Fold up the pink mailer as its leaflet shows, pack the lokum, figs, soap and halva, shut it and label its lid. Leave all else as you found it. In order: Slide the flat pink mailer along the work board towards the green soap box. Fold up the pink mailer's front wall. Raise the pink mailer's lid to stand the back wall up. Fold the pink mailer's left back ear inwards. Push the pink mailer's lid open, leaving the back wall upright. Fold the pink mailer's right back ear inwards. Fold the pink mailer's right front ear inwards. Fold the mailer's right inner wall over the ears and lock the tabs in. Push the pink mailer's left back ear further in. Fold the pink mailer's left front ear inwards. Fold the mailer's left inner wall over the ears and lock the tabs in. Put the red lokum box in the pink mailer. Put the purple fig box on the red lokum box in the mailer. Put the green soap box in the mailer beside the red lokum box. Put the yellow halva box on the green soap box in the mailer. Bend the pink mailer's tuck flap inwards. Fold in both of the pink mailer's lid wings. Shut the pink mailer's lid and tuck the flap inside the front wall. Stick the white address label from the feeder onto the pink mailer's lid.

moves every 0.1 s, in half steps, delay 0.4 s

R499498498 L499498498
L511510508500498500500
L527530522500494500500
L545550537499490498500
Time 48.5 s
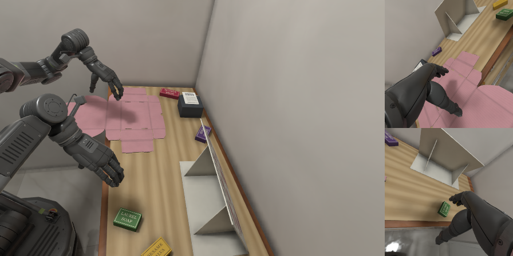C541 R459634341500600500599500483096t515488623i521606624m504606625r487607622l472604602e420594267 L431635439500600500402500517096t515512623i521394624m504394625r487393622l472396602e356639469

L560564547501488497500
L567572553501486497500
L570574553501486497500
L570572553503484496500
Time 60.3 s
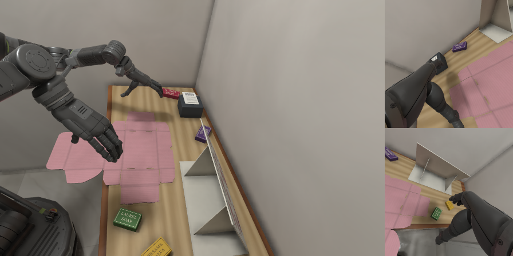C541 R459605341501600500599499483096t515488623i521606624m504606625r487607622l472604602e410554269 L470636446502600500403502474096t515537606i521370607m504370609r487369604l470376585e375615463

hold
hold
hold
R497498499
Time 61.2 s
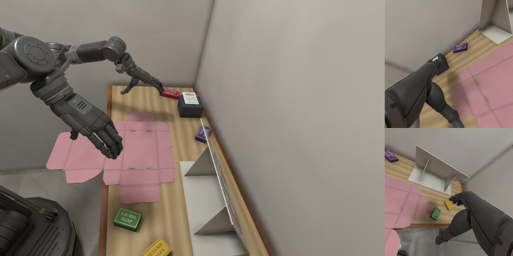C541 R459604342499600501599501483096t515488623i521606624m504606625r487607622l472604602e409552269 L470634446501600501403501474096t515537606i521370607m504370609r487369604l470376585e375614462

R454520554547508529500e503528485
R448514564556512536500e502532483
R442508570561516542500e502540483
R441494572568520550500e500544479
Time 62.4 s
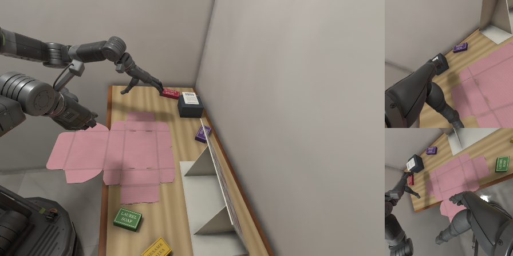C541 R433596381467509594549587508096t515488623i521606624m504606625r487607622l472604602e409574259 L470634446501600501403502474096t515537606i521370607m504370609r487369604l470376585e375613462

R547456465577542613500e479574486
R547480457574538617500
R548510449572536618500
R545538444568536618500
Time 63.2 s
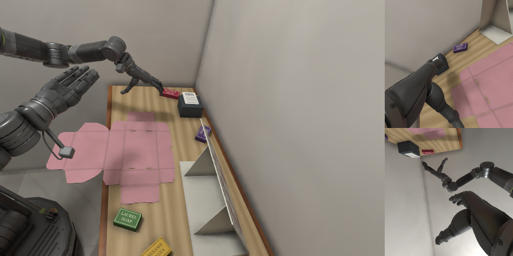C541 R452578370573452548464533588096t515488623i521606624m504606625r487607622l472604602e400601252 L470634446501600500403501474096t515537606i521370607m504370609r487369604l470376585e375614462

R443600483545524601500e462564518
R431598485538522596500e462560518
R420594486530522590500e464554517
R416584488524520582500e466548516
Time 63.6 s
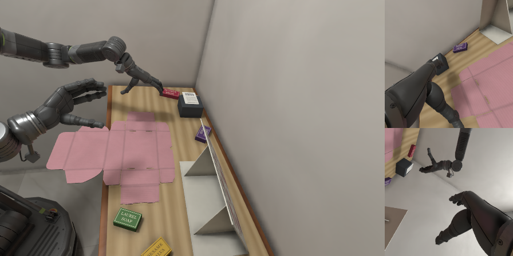C541 R454598360598512519486469594096t515488623i521606624m504606625r487607622l472604602e393615253 L470634446501600500403501474096t515537606i521370607m504370609r487369604l470376585e375614462

R415574489520518575500e468540517
R416562488515516567500e469536514
R422550490510514556500e472530515
R429538491505512547500e476524515
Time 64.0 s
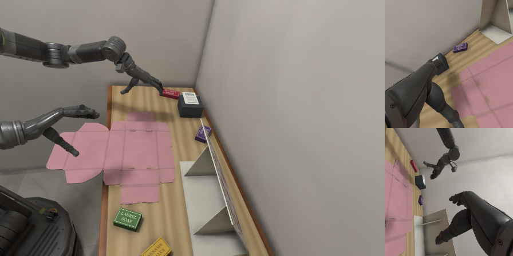C541 R436623357568571516534450580096t515488623i521606624m504606625r487607622l472604602e385627256 L469634446501600500403501474096t515537606i521370607m504370609r487369604l470376585e375614462

R439530492503510539500e482518512
R452522492503508530500
R465514494502504524500
R479508495500502513500
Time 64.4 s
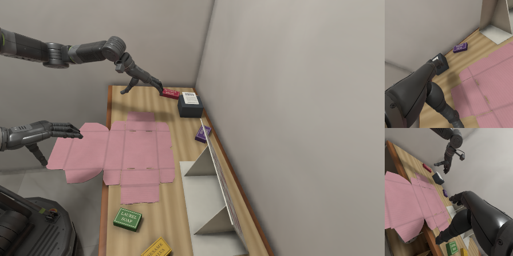C541 R421634356538591518559461571096t515488623i521606624m504606625r487607622l472604602e379633259 L469634446502600500403502474096t515537606i521370607m504370609r487369604l470376585e375614462

hold
R496500497
R499498498500500500500
hold
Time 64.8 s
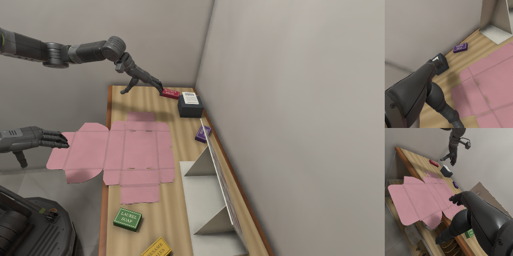C541 R410639355519596518569474567096t515488623i521606624m504606625r487607622l472604602e376636260 L469634446501600500403502474096t515537606i521370607m504370609r487369604l470376585e375614462

hold
hold
hold
R501496497
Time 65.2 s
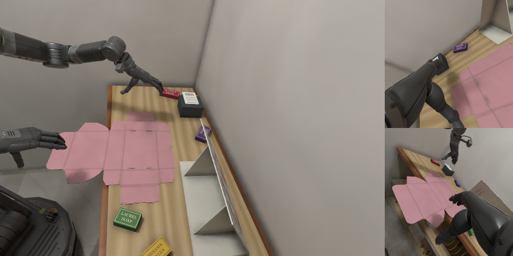C541 R410639355519597518569474567096t515488623i521606624m504606625r487607622l472604602e376636260 L469634446501600500403502474096t515537606i521370607m504370609r487369604l470376585e375614462

R500496496
hold
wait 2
Lt502499501
Lt525484509i502497498m500497500r500499500
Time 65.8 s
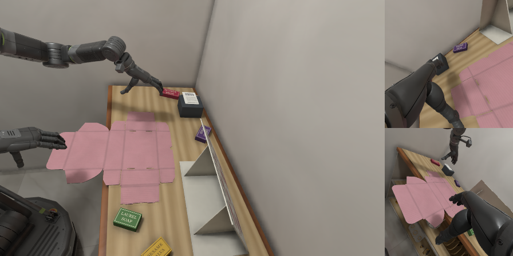C541 R410639355519597518569474567096t515488623i521606624m504606625r487607622l472604602e376636260 L469634446501600500403502474096t515537606i521370607m504370609r487369604l470376585e375614462

Lt555451508i503494496m500489499r499497500l499499499
Lt565418492i505491493m500484498r497491497l495499499
Lt540397469i504490492m500482494r496491496l493501500
Lt493403459m501491497r496491494l492501501
Lt474436470i501496496l495502501
Lt479472486i500501501r499497498
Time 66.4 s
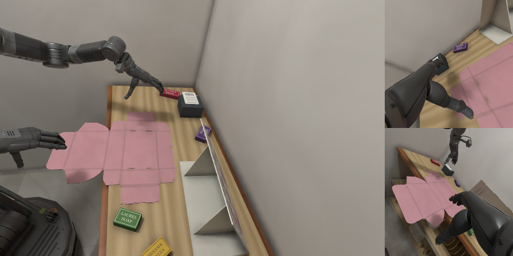C541 R410639355519597518569474567096t515488623i521606624m504606625r487607622l472604602e376636260 L469634446501600501403502474096t567495615i524364603m504358608r486365604l468375584e375614462

Lt490493498i499514510m500507506r500501502
Lt499502503i498536515m500528514r501516512l501506506
Lt501504505i497549510m500549511r503542516l504524513
Lt503505504i498546497m500556501r504553509l506542510
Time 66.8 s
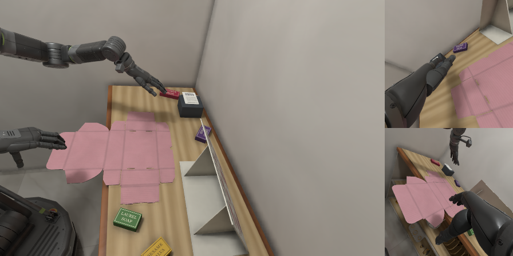C541 R410639355519597518569474567096t515488623i521606624m504606625r487607622l472604602e376636260 L469634446501600500403502474030t563399574i526358598m505349604r482356598l461378585e375614462

Lt503503502i499528493m500535495r503545496l506542499
Lm500517496r501526492l504528495
Lt501501501m500506497
Lr500504498l501506498
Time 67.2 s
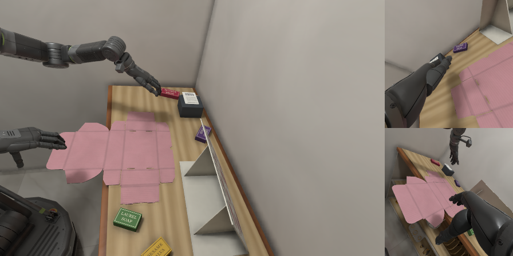C541 R410639355519597518569474567096t515488623i521606624m504606625r487607622l472604602e376636260 L469634446501600500403502474000t563402578i523407610m505398617r485395614l464401598e375614462

L504498486497502499500l500503498
L516498457493508499500
L528500426491514500500
L538502398488520499500
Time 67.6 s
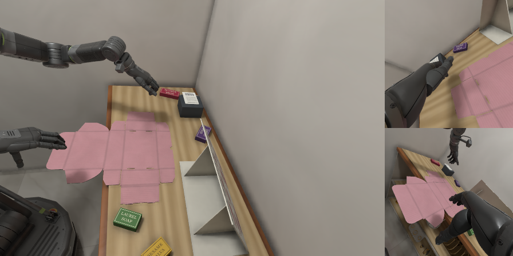C541 R410639355519597518569474567096t515488623i521606624m504606625r487607622l472604602e376636260 L469634446502600500403502474000t565404580i523419605m505416611r486421606l469430592e375614462

L544502383485522501500
L546502378484522500500
L546502380484522500500
L545504381484522500500
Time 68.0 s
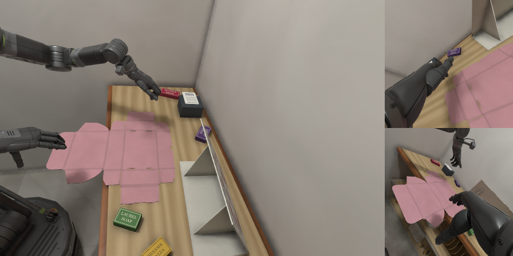C541 R410639355519597518569474567096t515488623i521606624m504606625r487607622l472604602e376636260 L475635430501600493401500485000t565404580i523419605m505416611r487421606l468431591e382616457

L545502381484522500500
L545502381484522500500
L546502378483522498500
L546502378483522498500
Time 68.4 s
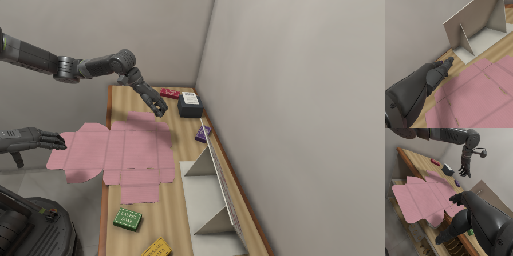C541 R410639355519597518569474567096t515488623i521606624m504606625r487607622l472604602e376636260 L484636407498599483400498499000t565404580i523419605m505416611r487421606l468431591e395621445

L541502387486522499500
L532500412488516499500
L521500441490510499500
L508498473
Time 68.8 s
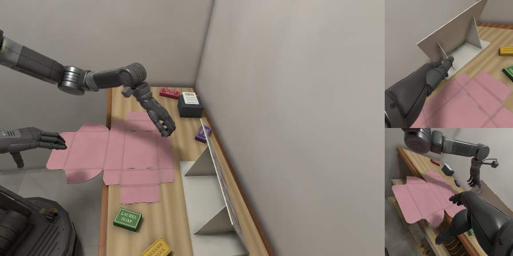C541 R410639354519597518569474567096t515488623i521606624m504606625r487607622l472604602e376636260 L494637379494595471402499518000t565404580i523419605m505416611r487421606l468431591e407622429

L500498491499502498500
hold
L498498501
hold
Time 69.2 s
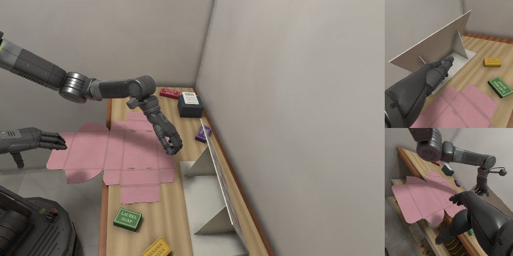C541 R410639354519597518569474567096t515488623i521606624m504606625r487607622l472604602e376636260 L498637368492594466403500524000t565404580i523419605m505416611r487421606l468431591e412621420

B505506508
B514517524
B523529541
B528536552
B529538553
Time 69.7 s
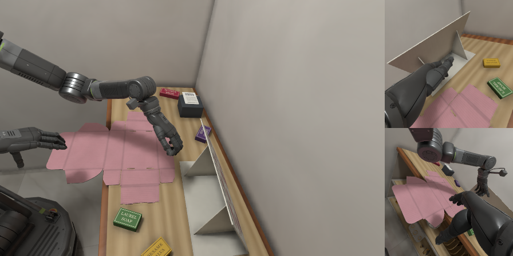C541 R410639355519597518569474567096t515488623i521606624m504606625r487607622l472604602e377636261 L498637369492594467403500525000t565404580i523419605m505416611r487421606l468431591e412621421

B525532545
R492496493500500500500 B517521530
hold
hold
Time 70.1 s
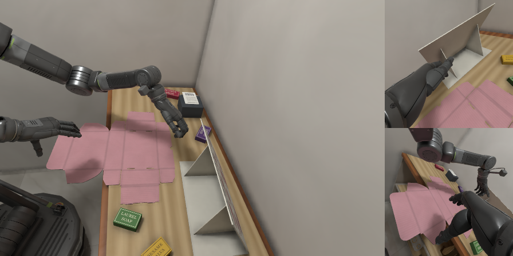C541 R420639375516597520560474576096t515488623i521606624m504606625r487607622l472604602e401636280 L505637400496594466401500512000t565404580i523419605m505416611r487421606l468431591e413621444

L493492488
R503500501
hold
hold
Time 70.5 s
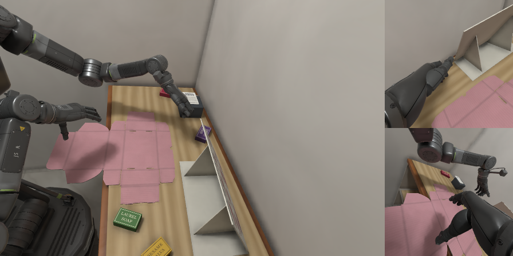C541 R424639388514597521554475580096t515488623i521606624m504606625r487607622l472604602e409636287 L508637419499594465400500505000t565404580i523419605m505416611r487421606l468431591e413621452

hold
hold
hold
hold
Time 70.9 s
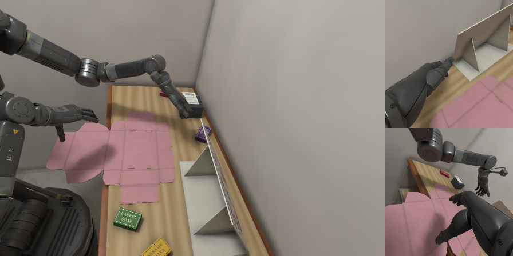C541 R424639387514597521555474580096t515488623i521606624m504606625r487607622l472604602e409636288 L508637418499594466400500505000t565404580i523419605m505416611r487421606l468431591e413621452

R497526499 L498526501
R496556500 L498554501
R496584500 L496582500
R495594498 L496592500
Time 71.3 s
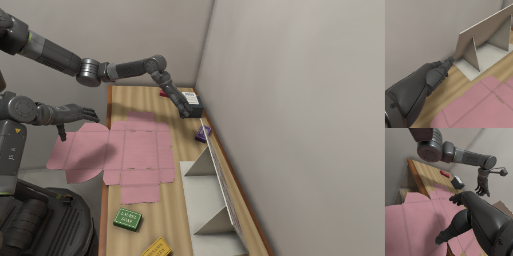C541 R424639387515597521555474580096t515488623i521606624m504606625r487607622l472604602e409636288 L507637418499594466400500505000t565404580i523419605m505416611r487421606l468431591e413621452

R493596499 L496600500500498500500
R495588498 L496596502
R496570500e475508486 L496582500
R499552498 L495562498
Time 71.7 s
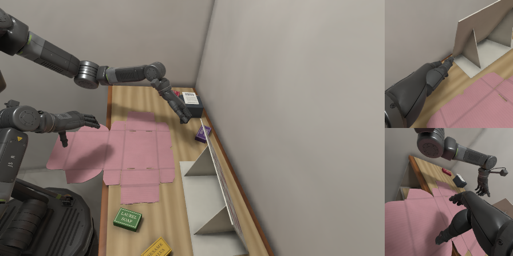C541 R423655388514597521555475580096t515488623i521606624m504606625r487607622l472604602e401640283 L507652419498594466400500505000t565404580i523419605m505416611r487421606l468431591e409626450

R499536498 L496546497
R499530498 L495538498
R499526498 L497520499
R499522498 L496504497
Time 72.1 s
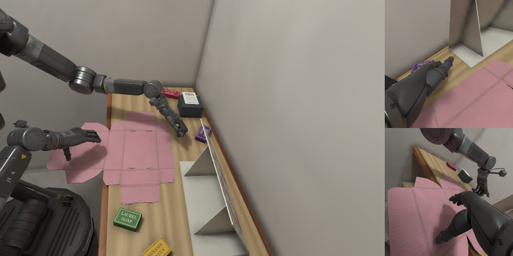C541 R423669388515597521555474580096t515488623i521606624m504606625r487607622l472604602e395642280 L506668419498594465400500504000t565404580i523419605m505416611r487421606l468431591e406630447

R497512499 L484496495
L468496492
L462498493
R499494498 L465498494
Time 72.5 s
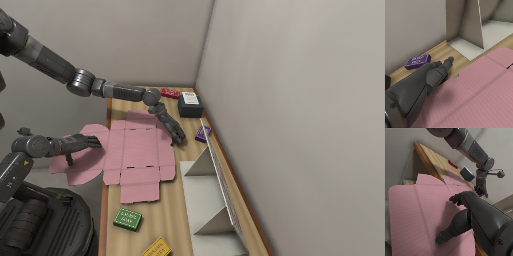C541 R423675388514597521555474580096t515488623i521606624m504606625r487607622l472604602e393643280 L506675419499594465400500504000t565404580i523419605m505416611r487421606l468431591e405631446

R499474498 L478498493
R504450498500498500500 L491498496
R516430496498494501500
R534428491496486500500
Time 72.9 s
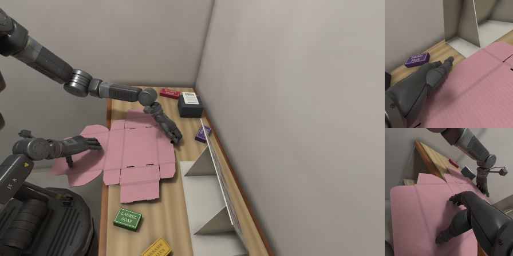C541 R423677388515597521555474580096t515488623i521606624m504606625r487607622l472604602e393643280 L500675418499594466400500504000t565404580i523419605m505416611r487421606l468431591e399635449

R570456483488470502500
R604488474482456505500
R622506469480450506500
R623506468483450507500
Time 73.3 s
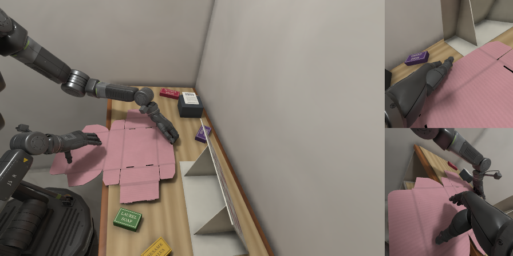C541 R425666387514597521552475581096t515488623i521606624m504606625r487607622l472604602e401639280 L498675417499594466400500504000t565404580i523419605m505416611r487421606l468431591e398635449

R626506468482452505500
R624506469484452504500
R599522476487460505500
R567540485492470502500
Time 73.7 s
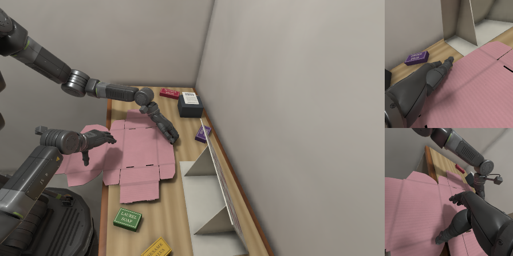C541 R448664381505599510521489597096t515488623i521606624m504606625r487607622l472604602e423618277 L498675417499594466400500504000t565404580i523419605m505416611r487421606l468431591e398635449

R532548492496484500500
R511542494
R499530494
Li500501499
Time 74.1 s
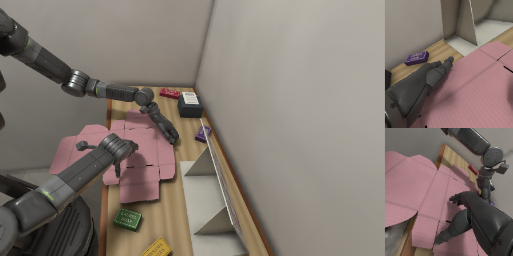C541 R469669376500600501493499600096t515488623i521606624m504606625r487607622l472604602e431610288 L498675417499594466400500504000t565404580i523419605m505416611r487421606l468431591e398635449

R497522495m497499502
hold
hold
Rm497500502
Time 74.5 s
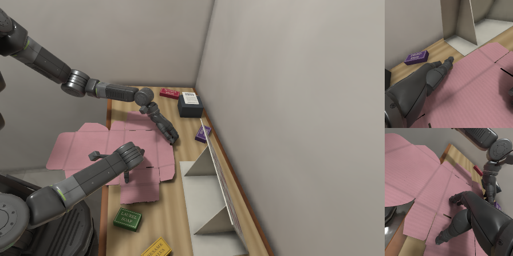C541 R471672376501600503490497599096t515488623i521606624m506607624r487607622l472604602e431612290 L498675417498594466400500504000t565404580i523419606m505416611r487421606l468431591e398635449

Rm496500502 L497486499i501502498
Rm496500503 L487470498
L473458496
Rt501501501 L458454493
Rm495500502 L447460490
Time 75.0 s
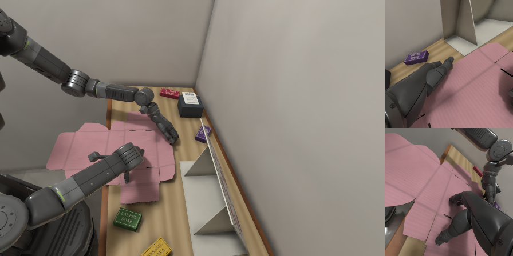C541 R471672376501600504490496599096t515487623i521606624m505606624r487607622l472604602e431612290 L498675417498594466400499504000t565404580i523419605m505416611r487422605l468431591e398635449

L439470488500500500500i501504499
L438482486
L436496487
Rt502501501 L441512487i500505499
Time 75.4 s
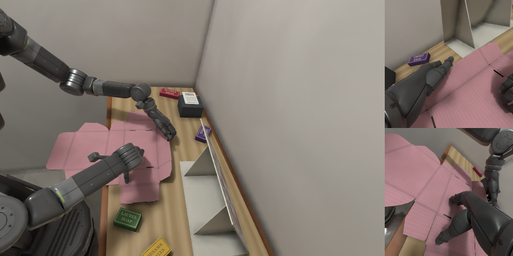C541 R470672376501600504489496599096t515487623i521606624m505606626r487607622l472604602e430612289 L490667416499594466400500504000t565404580i523417605m505416611r487422605l468431591e392636453

L449522489
Rm496498501 L464524492l500502500
Rm497498500 L481516494i499498501r500504500l500501500
Lm500502500
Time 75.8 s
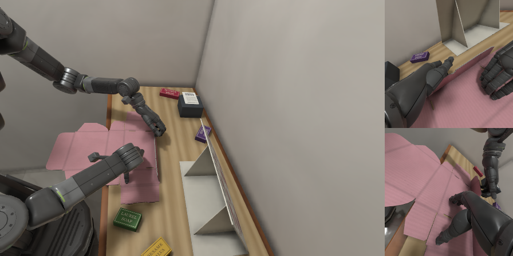C541 R470673376501600504489497599096t514487623i521606624m504607626r487607622l472604602e431612290 L478665414499594466400501504000t565404580i524420604m505416611r487420606l468430591e382639457

Lr501507500
Rt502501501 L496502497i500499500m500503500
L502480499i500499500r501508499
Rm497497502 L508454502m500503500r501509499
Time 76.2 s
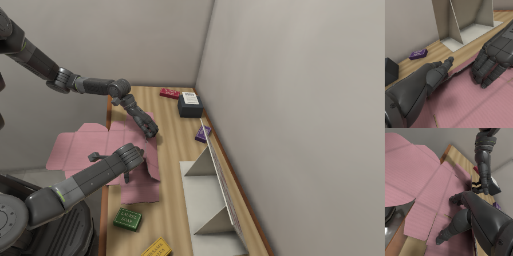C541 R470673376501600503489497599096t514488623i521606624m504607625r487607622l472604602e431612290 L474667413500594466400502504000t565404580i523422604m505414611r486417606l468431591e378639457

Rt503502501 L515430508501502502500m500501500
R499518494494502501500 L509430520504514500500m500499500
L487450548512538496500r500499500
Rm498496501 L468478567518556495500r499496500
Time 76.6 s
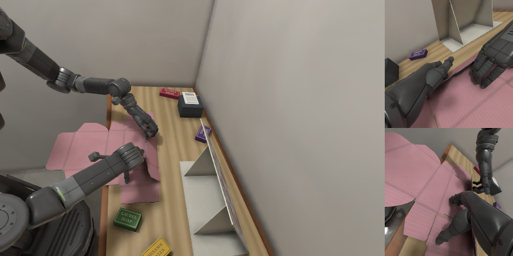C541 R470673376501600503489497599096t514487623i521606624m503608625r487607622l472604602e431612290 L474664413499594466400501504000t565404580i523420605m505416611r487421606l468432591e380638458

L463492574520562494500
R497508495m498495501 L468502567517564493500
R496486493 L479512554514566492500
R482468487500512500500 L495520541513566491500
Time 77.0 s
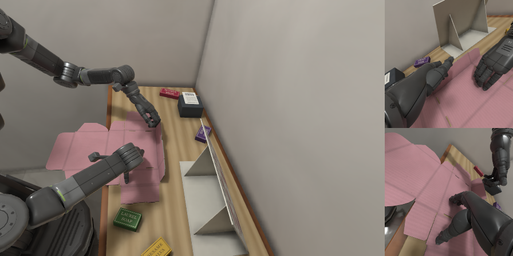C541 R470673376500600503489497599096t515488623i521606624m503608625r487607622l472604602e431612290 L473652420495596472402501522000t565404580i523420605m505416611r487425605l468432591e383630468

R449460477512528496500t500499500m501499500 L504524529512564489500
R417468468520542494500t498499500m502502500 L508528523509562488500
R400484465526546493500m502503499 L509530518509558488500
R397496469528548494500 L511530517509556488500
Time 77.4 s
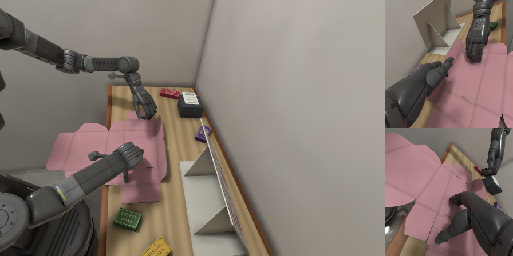C541 R470671375500600501490499600096t517489623i521606624m502604626r487607622l472604602e431611287 L468654433491599487423502563000t565404580i523420605m505416611r487422605l468432591e383623475

R398502471529546496500 L511526512506546490500
R403504472527546495500t500499500 L510520510505534493500
R412504475524542494500 L506512506504522495500
R427502478520536496500
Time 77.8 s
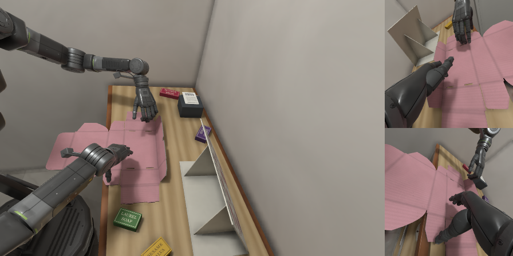C541 R454666370507599515519484597096t515488623i521606624m503605626r487607622l472604602e417616265 L470660439496600497457501590000t565404580i523420605m505416611r487422605l468432591e390621472

R452502483514526497500
R478502489
L500500500500500500500
R502500499
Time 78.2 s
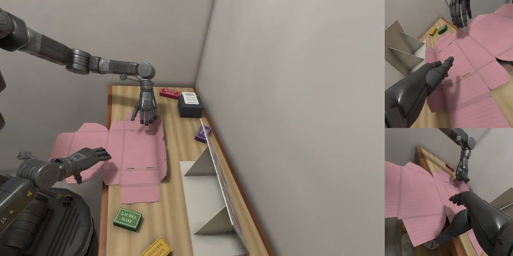C541 R434666365519594530548465580096t515487623i521606624m504606625r487607622l472604602e390631256 L472664441500600500478500598000t565404580i523420605m505416611r487422605l468432591e395621471

hold
hold
hold
R499500498
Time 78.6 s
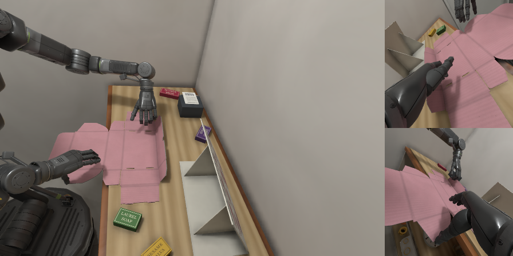C541 R431667364521593531552462577096t515487623i521606624m504606625r487607622l472604602e384634255 L472664441500600500478500598000t565404580i523420605m505416611r487422605l468432591e394621471

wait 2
Lt502502501i500499502m500501500
Lt511522514i498494511m500509497r500504499
Lt506553533i496485518m500524489r501518495l502509497
Lt478581542i494481516m501535472r502532480l506522487
Lt443587530i494486508m501529471r503533468l508527476
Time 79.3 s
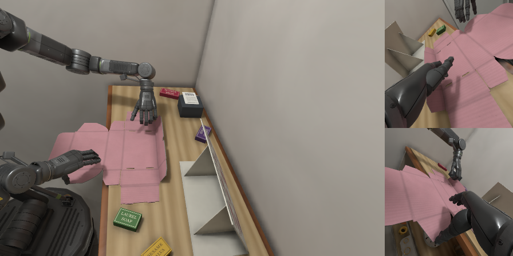C541 R431667364521593531552462577096t515487623i521606624m504606625r487607622l472604602e384634256 L472664441500600500478500598000t565405580i523419605m505416611r487422605l468432591e394621471

Lt449559514r502519470l512520475
Lt466530500i498496500m501504491r501507483l508507483
Lt488512497m501502494r501501493l503502491
Lt493505498m500502496r501501495l501500496
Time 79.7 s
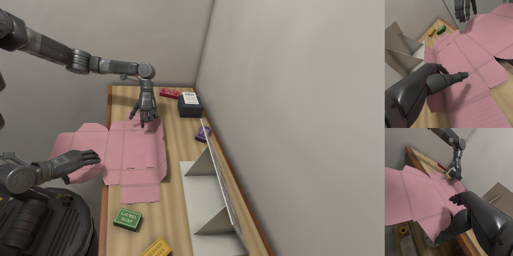C541 R431667364521593531552462577096t515487623i521606624m504606625r487607622l472604602e384634256 L472664441500600500478500598041t552480624i517399624m505450587r488453587l472453579e394621471

Li500499500m500502497
Lr500500498l500500499
Rm500498500
Ri498500500m500480499r500489501l500498501
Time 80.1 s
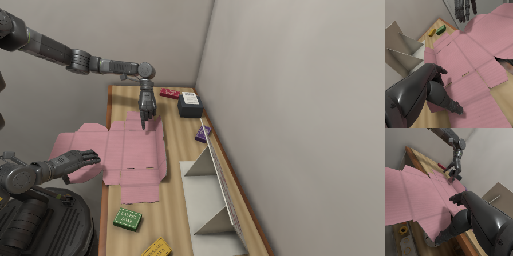C541 R431667364521593531552462577096t515487623i521606624m504606625r487607622l472604602e384634256 L472664441500600500478500598071t517511623i515395624m506455575r490460568l479461561e394621471

Ri496500500m501456486r500458494l502476507
Ri495500500m502444463r502436467l506446496
Rm502458456r503448447l507438468
Ri498500500m502481467r502475453l504461454
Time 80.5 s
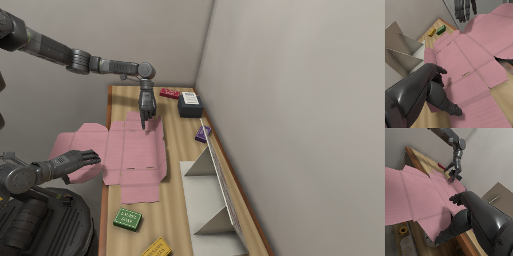C541 R431667364521593531552462577096t515488623i520606624m504595625r488600622l472603603e384634256 L472664441500600500478500598071t515512623i515394624m506456574r490460566l479461560e394621471

Rl502487465
Rm500499494r500500493l501500485
Rt500501500i500499500m500500496r500501497l501500494 Lt500498501
R488500499502500499500t499506502i499494502 Lt500493502i500505502
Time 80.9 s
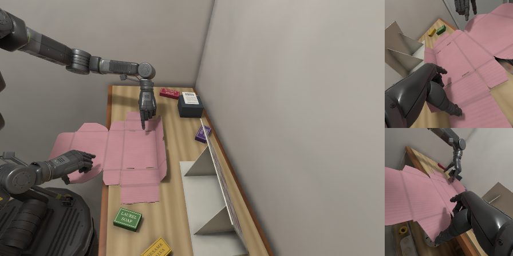C541 R431667364521593531552462577072t515488623i516604624m506544582r490540574l478538577e384634256 L472664441500600500478500598071t515512623i515394624m506456574r490460566l479461560e394621471

R474502498504500495500t499511501i499489501m500500498
R460504497510500493500t500514501i500485499 Lt500495501
R453504493512500493500t500512498i500488496 Li500502501
R453508493511500494500t500510493i500490489 Lt500493501i500508502m500500498r500500498l500500498
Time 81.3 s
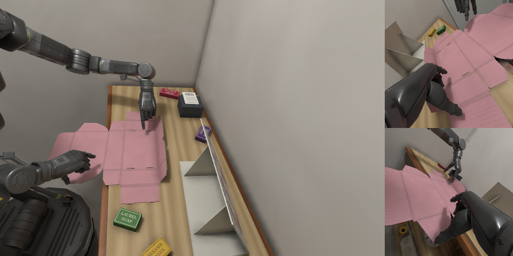C541 R430667364521593531552462577069t515489623i515603624m506544575r490540566l479539561e383634255 L472664441500600500478500598069t515510624i515395624m506456574r490460566l479461560e394621471

R459514495510500493500t500511487i501489484 Lt500500499i500502500m500500499r500500499l500500499
R470522498508500493500t501510485i501489487 Lt500494501i500504501
R480528497t501510488i500497492 Lt500487501i500510501m500500497r500499498l500499498
R490530499502500499500t500505494i500497498 L502506499t500503500i500495499m500500501r500500501l500500501
